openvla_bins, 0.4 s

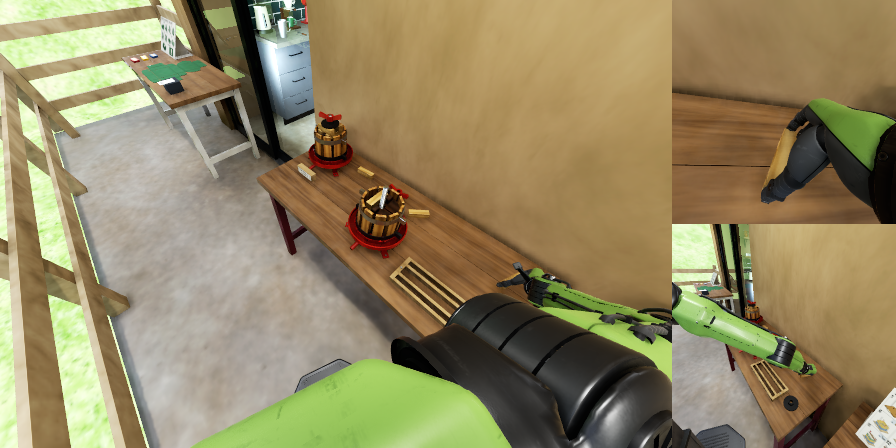R 617 192 783, -8 31 95, 93 -33 19, 61, tips 15 -5 125, 15 98 126, 6 44 63, -10 42 56. Base. Head -23 53. Camera 806, 0 -61 -80

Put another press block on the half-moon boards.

83 76 153 138 127 114 121 128 128 128 128 128 128 128 128 128 128 128 128 128 128 128 128 128
